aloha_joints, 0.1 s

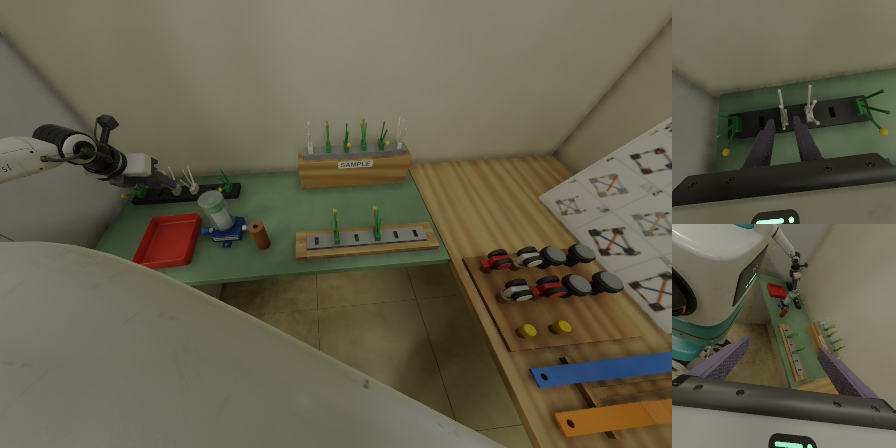R joints 32 69 24 131 -44 91 -39, 268 -194 416, 17 80 -57, 92 8 39, 128. L joints 96 102 -112 87 -102 42 21, 398 713 79, 47 27 -84, 50 -87 0, 34. Torso joints 389. Base. Head 24 51. Camera 139 31 531, 57 25 -78, 41 -91 0
[1.668, 1.779, -1.952, 1.510, -1.781, 0.739, 0.366, 0.26, 0.561, 1.203, 0.425, 2.280, -0.760, 1.587, -0.688, 1.00, 0.389, 0.000, 0.000, 0.000, 0.420, 0.898]

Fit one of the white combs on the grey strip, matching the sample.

[1.625, 1.683, -2.029, 1.398, -1.717, 0.621, 0.359, 0.26, 0.560, 1.202, 0.425, 2.280, -0.760, 1.588, -0.688, 1.00, 0.389, 0.000, 0.000, 0.000, 0.420, 0.898]
